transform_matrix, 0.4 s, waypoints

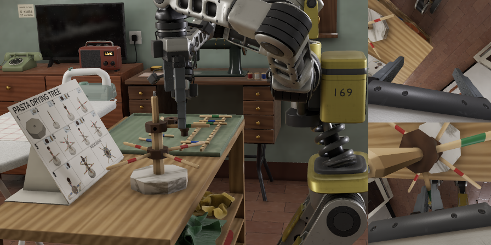R 362 24 976, -4 26 -97, 13 -96 -26, 9. L 300 345 1135, 0 0 -100, -42 91 0, 110. Base. Camera -19 1634 1391, 22 -95 -24, -98 -22 -4
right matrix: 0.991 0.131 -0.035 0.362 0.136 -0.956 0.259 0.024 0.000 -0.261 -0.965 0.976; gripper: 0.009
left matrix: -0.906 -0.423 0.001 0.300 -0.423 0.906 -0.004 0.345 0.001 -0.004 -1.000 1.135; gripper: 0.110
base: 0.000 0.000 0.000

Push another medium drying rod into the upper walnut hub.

right matrix: 0.991 0.131 -0.035 0.370 0.135 -0.956 0.258 0.026 0.000 -0.261 -0.965 0.975; gripper: 0.000
